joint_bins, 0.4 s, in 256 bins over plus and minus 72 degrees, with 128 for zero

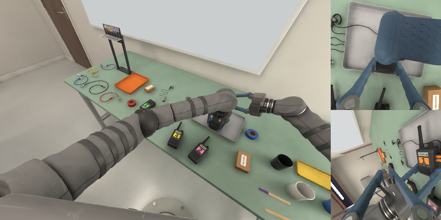R joints 30 58 -32 97 -76 52 -154, 603 -244 178, 48 81 -34, -32 -20 -92, 19. L joints 63 -16 -74 58 76 -98 67, 552 -227 37, 23 -15 -96, -53 -85 0, 54. Camera 98 9 625, 67 8 -74, 11 -99 0

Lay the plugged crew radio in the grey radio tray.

128 128 128 128 128 128 128 38 128 128 128 128 128 128 128 131
